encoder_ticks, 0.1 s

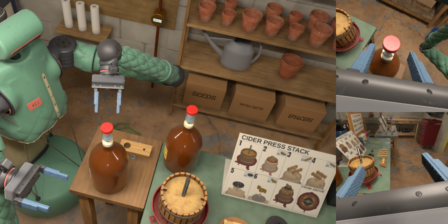R joints 44 30 17 139 -130 95 -2, 620 -378 402, 96 28 -8, 30 -92 24, 110. L joints 83 25 -39 128 -100 92 38, 561 -48 411, 42 -66 -62, -85 -53 0, 64. Torso joints 449. Camera 1038 -636 1294, -25 60 -76, 86 49 11
2549,2388,2244,3631,571,3128,2030,110,2998,2331,1599,3510,907,3098,2479,64,449

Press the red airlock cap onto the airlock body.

2544,2386,2246,3632,570,3125,2028,110,3035,2327,1618,3483,943,3116,2479,64,452
